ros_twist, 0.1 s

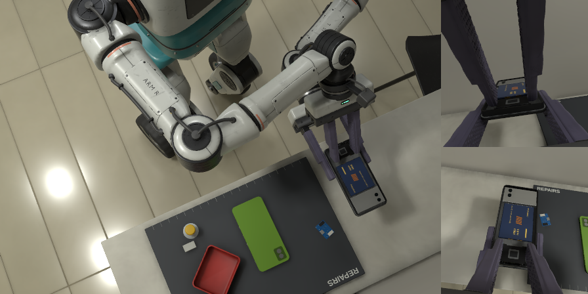R 537 -16 142, 54 -19 -82, -33 -95 0, 37. L 566 -25 111, 95 -32 -1, -32 -95 0, 76. Camera 553 -395 1218, -18 17 -97, 68 73 0

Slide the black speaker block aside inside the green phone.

right_twist: {linear: {x: 0.013, y: -0.003, z: 0.017}, angular: {x: 0.00, y: 0.00, z: 0.00}}
right_gripper: {position: 0.031}
left_twist: {linear: {x: 0.000, y: 0.000, z: 0.000}, angular: {x: 0.00, y: 0.00, z: 0.00}}
left_gripper: {position: 0.060}
